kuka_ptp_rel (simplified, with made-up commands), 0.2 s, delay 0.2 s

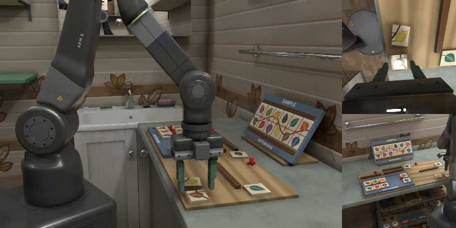R joints 40 28 112 0 40 -103, 291 -275 893, 0 0 -100, 89 -45 0, 60. Torso joints 440. Base. Camera -188 -773 1215, 62 76 -22, 77 -63 -1

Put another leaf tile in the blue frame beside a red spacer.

PTP_REL {A1 0.01, A2 0.55, A3 0.12, A4 0.03, A5 -0.63, A6 -0.03}
